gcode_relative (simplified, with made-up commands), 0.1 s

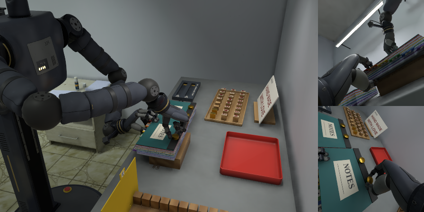R 617 5 890, -1 -1 -100, 74 68 -1, 9, tips 16 30 124, 16 64 125, 7 44 68, -10 40 60, -21 39 54. L 501 114 848, 99 2 -17, -17 -1 -99, 34, tips 15 -21 124, 23 -71 125, 7 -71 125, -11 -43 55, -22 -42 51. Base. Camera 846 -816 1433, -29 84 -45, 95 32 -2

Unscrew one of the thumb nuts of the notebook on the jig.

T1 G91 G1 X0.3 Y-0.1 Z0.1 A0.1 B-0.1 C8.0 S0.0
T2 G91 G1 X0.0 Y0.0 Z0.0 A0.0 B0.0 C0.0 S19.8
